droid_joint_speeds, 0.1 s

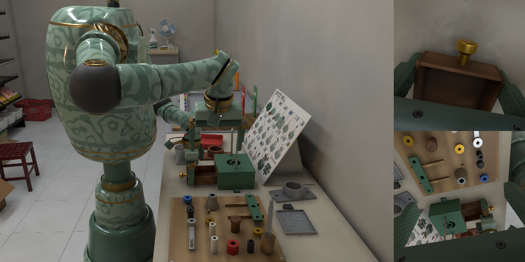R joints 47 83 -48 126 124 -96 -21, 327 -326 1095, 0 26 -97, -100 -1 0, 110. L joints 22 8 -66 96 64 -120 109, 269 -4 838, -4 0 -100, -1 100 0, 91. Torso joints 451. Base. Camera 242 -1132 1431, 4 94 -34, 100 -4 0

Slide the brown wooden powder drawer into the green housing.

[0.00, -0.01, 0.00, -0.02, 0.00, 0.00, -0.01, 0.00, 0.16, -0.08, 0.10, -0.24, 0.07, 0.07, -0.19, 0.27, 0.000, 0.000, 0.000, 0.00]
